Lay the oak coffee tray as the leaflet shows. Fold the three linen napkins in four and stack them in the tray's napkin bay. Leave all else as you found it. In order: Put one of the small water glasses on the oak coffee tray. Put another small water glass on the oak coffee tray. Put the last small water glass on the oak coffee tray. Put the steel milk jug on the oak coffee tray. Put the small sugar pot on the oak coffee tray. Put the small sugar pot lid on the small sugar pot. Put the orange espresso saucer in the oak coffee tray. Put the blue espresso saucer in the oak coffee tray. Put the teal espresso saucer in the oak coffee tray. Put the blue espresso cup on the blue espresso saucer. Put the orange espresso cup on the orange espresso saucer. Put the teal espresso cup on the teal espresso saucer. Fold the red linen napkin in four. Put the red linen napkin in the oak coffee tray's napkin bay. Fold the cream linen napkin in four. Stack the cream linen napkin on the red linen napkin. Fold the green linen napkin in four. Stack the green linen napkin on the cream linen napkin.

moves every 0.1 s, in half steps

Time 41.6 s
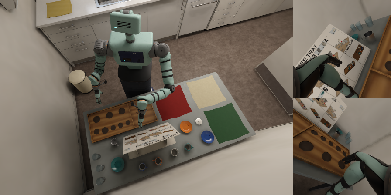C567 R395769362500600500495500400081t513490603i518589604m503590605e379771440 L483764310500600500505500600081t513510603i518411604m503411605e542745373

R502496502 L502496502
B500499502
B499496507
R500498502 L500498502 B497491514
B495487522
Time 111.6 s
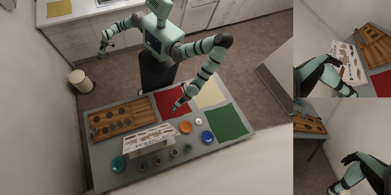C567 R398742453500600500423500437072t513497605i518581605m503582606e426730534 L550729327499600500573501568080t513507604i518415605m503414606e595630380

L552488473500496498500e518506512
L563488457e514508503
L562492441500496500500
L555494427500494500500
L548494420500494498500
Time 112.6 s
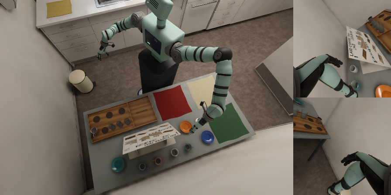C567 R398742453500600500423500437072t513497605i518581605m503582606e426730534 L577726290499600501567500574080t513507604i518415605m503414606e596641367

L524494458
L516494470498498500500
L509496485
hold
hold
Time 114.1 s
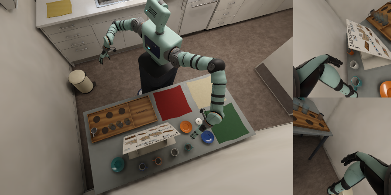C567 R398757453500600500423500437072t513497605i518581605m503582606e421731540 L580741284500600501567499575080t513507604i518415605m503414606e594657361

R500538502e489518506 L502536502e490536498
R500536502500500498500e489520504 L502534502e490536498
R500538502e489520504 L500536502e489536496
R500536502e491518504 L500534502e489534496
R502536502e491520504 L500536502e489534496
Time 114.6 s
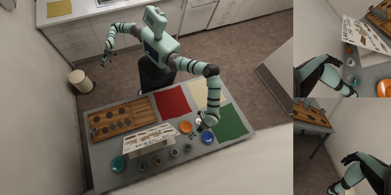C567 R398768453501600500423501437072t513497605i518581605m503582606e418736541 L580752284500600501567499575080t513507604i518415605m503414606e591667360

R502534502e491518504 L500534502e489534496
R500536502e491518504 L502534502e489534496
R499534504e491518504 L502532502e488534498
R501536504e491518504 L502534502e487536495
R502536502e489518502 L502536502e487536495
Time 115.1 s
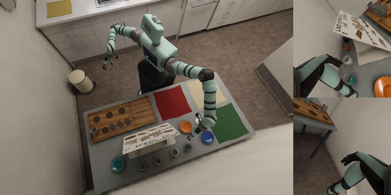C567 R398779453501600500423501437072t513497605i518581605m503582606e416742542 L580763284500600501567499575080t513507604i518415605m503414606e588677359

R502536502e489516502 L500536502e487536495
R502536502e489514502 L501536504e485536495
R502536502e489510502 L502534502e483536495
R500530502e489504502 L502530502e481534494
R500520502e490494500 L502520502e478528498
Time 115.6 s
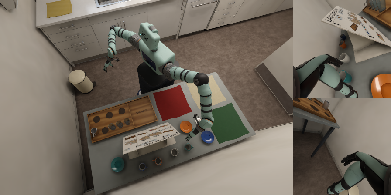C567 R398789453501600500423501437072t513497605i518581605m503582606e413745543 L580773284501600501567499575080t513507604i518415605m503414606e583686357

R502508502498500502500e492486500 L503510505e486518499
Re498486502 L501500504500500502500e494506499
hold
L504500503
hold
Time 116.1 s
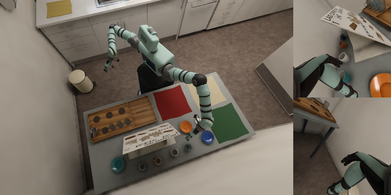C567 R398789453500600499423500437072t513497605i518581605m503582606e412742543 L580773284499600500567500575080t513507604i518415605m503414606e581689357

hold
L495504495
L490508486498502500500
R502498502 L484512477498504500500
L479518472500506500500
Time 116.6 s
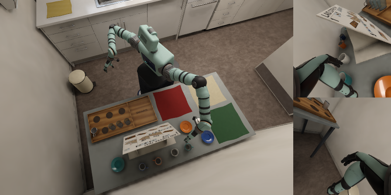C567 R398789453500600499423500437072t513497605i518581605m503582606e412742543 L577776280500600500568500573080t513507604i518415605m503414606e582691355

L476522465500508500500
L475526461498508500500
L473526460498508500500
L471524460498508500500
L469522461498506500500
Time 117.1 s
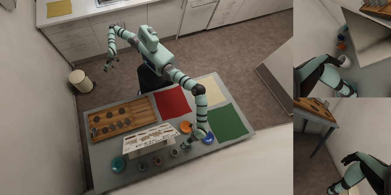C567 R398789453500600499423500437072t513497605i518581605m503582606e412742543 L569783269500600500574500568080t513507604i518415605m503414606e583703347

L464518463498504500500
L460512464
L458506464
L458504464
L460504464
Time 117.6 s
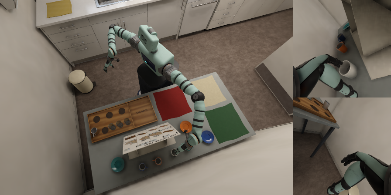C567 R398789453500600499423500437072t513497605i518581605m503582606e412742543 L558787258500600500575500567080t513507604i518415605m503414606e587720341

L463504469
L468504476
L477502483
L484498489
hold
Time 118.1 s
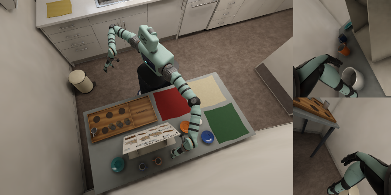C567 R398789453500600499423500437072t513497605i518581605m503582606e412742543 L551788252500600500575500567080t513507604i518415605m503414606e583731337

L500498502
hold
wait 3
L499496504
L499494506
hold
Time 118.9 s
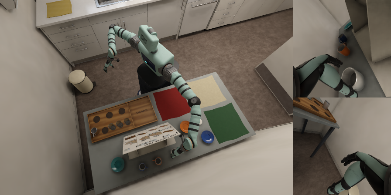C567 R398789453500600499423500437072t513497605i518581605m503582606e412742543 L551788252500600499574500567080t513507604i518415605m503414606e583731337

hold
hold
L502504502
L502510502
L499518504
L499522504500502500500
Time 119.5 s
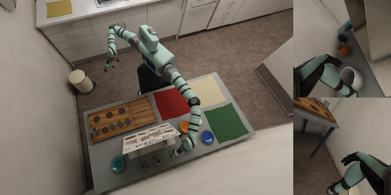C567 R398789453500600499423500437072t513497605i518581605m503582606e412742543 L551791253500600500575500567080t513507604i518415605m503414606e583733337

L500524502
L500522502
L500514502
L501510504
L501504504500500500500
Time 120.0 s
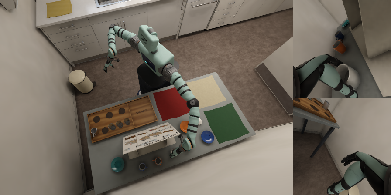C567 R398789453500600499423500437072t513497605i518581605m503582606e412742543 L551797253500600500575500566080t513507604i518415605m503414606e582737336

hold
hold
Lt500496500i500501500m500502500
Lt500494500i500503500m500504500
Lm500504500
Lt500495500i500504500m500504500
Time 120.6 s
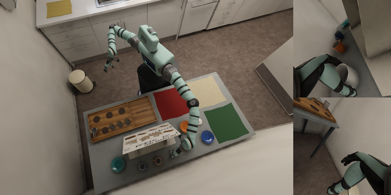C567 R398789453500600499423500437072t513497605i518581605m503582606e412742543 L551797253500600500575500566071t513501604i518418606m503418605e582737336

Lt500495500i500504500m500504500
Lt500495500i500504500m500504500
Lt500495500i500503500m500505500
Lt500495500i500503500m500505500
Lt500495500i500503500m500505500
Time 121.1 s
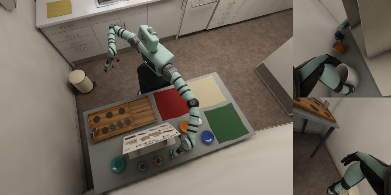C567 R398789453500600499423500437072t513497605i518581605m503582606e412742543 L551797253500600500575500566058t513494604i517423606m504424605e582737336

Lt500495500i500503500m500505500
Lt500496500i500503500m500505500
Lt500501500i500503500m500500499
Li500503500
Li500503500
Li500499500
Lt500493500i500502500m500502500
Lt500487499i500506500m500504500
Lt501482498i500510499m500506500
Lm500506500
Lt501484498i500511499m500508499
Lt501484498
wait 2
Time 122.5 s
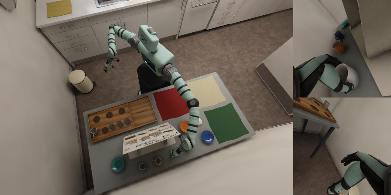C567 R398789453500600499423500437072t513497605i518581605m503582606e412742543 L551797253500600500575500566050t513491604i518428605m503427605e582737336

L500482502
L501470504
L510464514
L517466528
L528474546
